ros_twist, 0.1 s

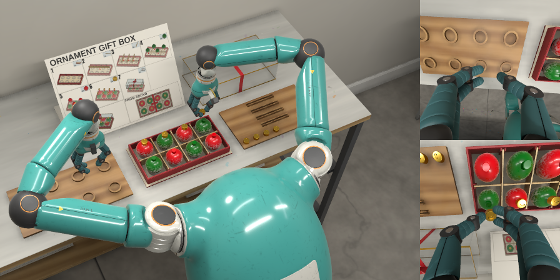R 493 -107 115, 0 2 -100, 0 100 2, 11, tips 0 -16 145, 12 13 146, -12 13 146. L 430 300 132, 1 4 -100, 0 -100 -4, 23, tips 0 21 145, 12 -19 146, -12 -19 147. Base. Camera -585 524 1543, 53 -33 -79, -47 -88 5

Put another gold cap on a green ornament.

right_twist: {linear: {x: -0.008, y: -0.009, z: -0.009}, angular: {x: 0.00, y: 0.00, z: 0.00}}
right_gripper: {position: 0.000}
right_thumb: {thumb_x: 0.000, thumb_y: 0.000, thumb_z: 0.000}
right_index: {index_x: 0.000, index_y: 0.000, index_z: 0.000}
right_middle: {middle_x: 0.000, middle_y: 0.000, middle_z: 0.000}
left_twist: {linear: {x: 0.000, y: 0.000, z: 0.000}, angular: {x: 0.00, y: 0.00, z: 0.00}}
left_gripper: {position: 0.022}
left_thumb: {thumb_x: 0.000, thumb_y: 0.000, thumb_z: 0.000}
left_index: {index_x: 0.000, index_y: 0.000, index_z: 0.000}
left_middle: {middle_x: 0.000, middle_y: 0.000, middle_z: 0.000}
cmd_vel: {linear: {x: 0.000, y: 0.000}, angular: {z: 0.00}}
